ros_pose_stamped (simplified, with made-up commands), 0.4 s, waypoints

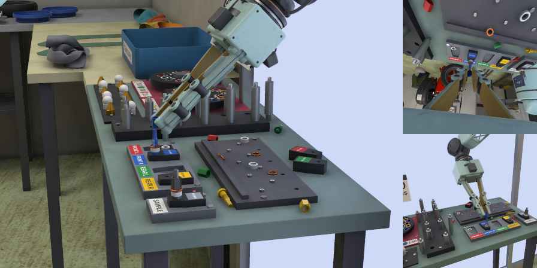R 712 -414 890, -5 70 -71, -100 -8 0, 14. Camera -410 -229 1208, 93 -20 -29, -21 -98 0
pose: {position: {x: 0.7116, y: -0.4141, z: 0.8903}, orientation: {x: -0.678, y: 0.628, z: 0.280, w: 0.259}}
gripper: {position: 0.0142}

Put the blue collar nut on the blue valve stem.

pose: {position: {x: 0.7106, y: -0.4122, z: 0.8844}, orientation: {x: -0.678, y: 0.628, z: 0.280, w: 0.259}}
gripper: {position: 0.0108}
